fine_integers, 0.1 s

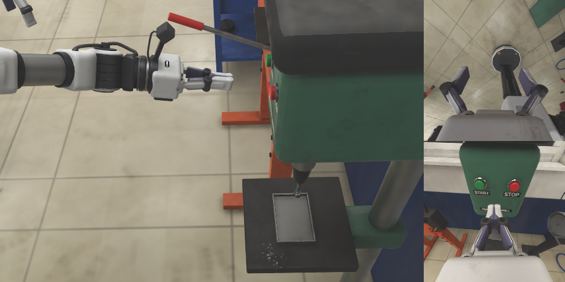R 670 -387 1430, 74 -64 -23, -64 -76 6, 0. L 563 248 1342, 0 0 -100, 0 -100 0, 96. Camera 237 -823 1975, 44 49 -76, 71 -70 -4
67015,-38672,142954,20374,-6922,15792,0,56348,24822,134166,-31401,0,25,9599

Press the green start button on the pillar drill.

68165,-38343,144158,18743,-7343,16937,0,56366,24831,134160,-31408,-1,16,9600
